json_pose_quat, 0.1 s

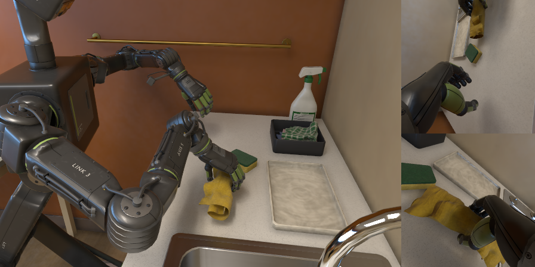R 491 -98 963, 3 7 -100, 99 -12 2, 46, tips 15 17 124, 21 78 125, 4 77 125, -13 75 122, -28 74 109. L 439 242 1041, 32 22 -92, -57 82 0, 42, tips 15 -19 124, 21 -75 125, 4 -76 126, -13 -76 122, -28 -77 109. Base. Camera 382 -795 1483, 6 89 -46, 100 -6 0
{"right": {"position": [0.491, -0.098, 0.963], "rotation": [0.018, -0.747, -0.664, -0.036], "gripper": 0.046, "thumb": [0.015, 0.017, 0.124], "index": [0.021, 0.078, 0.125], "middle": [0.004, 0.077, 0.125], "ring": [-0.013, 0.075, 0.122], "little": [-0.028, 0.074, 0.109]}, "left": {"position": [0.439, 0.242, 1.041], "rotation": [0.189, -0.293, 0.936, 0.058], "gripper": 0.042, "thumb": [0.015, -0.019, 0.124], "index": [0.021, -0.075, 0.125], "middle": [0.004, -0.076, 0.126], "ring": [-0.013, -0.076, 0.122], "little": [-0.028, -0.077, 0.109]}, "base": [0.000, 0.000, 0.000]}

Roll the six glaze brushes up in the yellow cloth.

{"right": {"position": [0.519, -0.098, 0.967], "rotation": [0.017, -0.747, -0.664, -0.037], "gripper": 0.031, "thumb": [0.015, 0.029, 0.122], "index": [0.021, 0.071, 0.124], "middle": [0.004, 0.074, 0.124], "ring": [-0.013, 0.073, 0.122]}, "left": {"gripper": 0.041, "middle": [0.004, -0.076, 0.125], "ring": [-0.013, -0.076, 0.121], "little": [-0.028, -0.078, 0.109]}}
